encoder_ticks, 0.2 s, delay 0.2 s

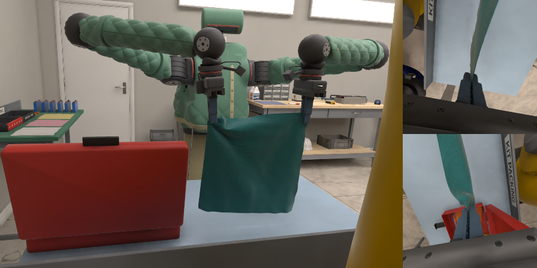R joints 112 46 -109 101 -73 80 142, 795 -220 352, 0 10 -100, 100 -2 0, 2. L joints 103 33 -97 98 101 -88 -27, 799 75 352, 0 0 -100, -100 1 0, 2. Torso joints 759. Base. Camera 1623 -450 504, -95 23 -22, 22 97 4
3323,2574,807,3201,1222,2955,3668,2,3222,2426,943,3160,3192,1043,1740,2,759,0,0,2048

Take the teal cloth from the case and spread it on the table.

3301,2569,816,3175,1246,2907,3642,0,3214,2436,939,3139,3183,1045,1708,0,759,0,0,2048
